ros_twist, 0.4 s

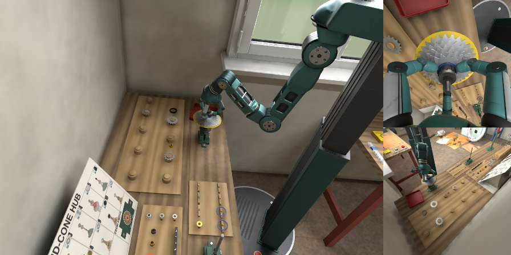R 423 6 162, -2 4 -100, -87 49 4, 39, tips 0 -29 136, 24 14 136, -24 14 136. Base. Camera 148 937 914, 27 -70 -66, -89 -44 11

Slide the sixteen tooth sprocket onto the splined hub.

twist: {linear: {x: 0.000, y: 0.000, z: 0.030}, angular: {x: 0.00, y: 0.00, z: 0.02}}
gripper: {position: 0.047}
thumb: {thumb_x: 0.000, thumb_y: -0.003, thumb_z: 0.000}
index: {index_x: 0.004, index_y: 0.002, index_z: 0.000}
middle: {middle_x: -0.004, middle_y: 0.002, middle_z: 0.000}
cmd_vel: {linear: {x: 0.000, y: 0.000}, angular: {z: 0.000}}
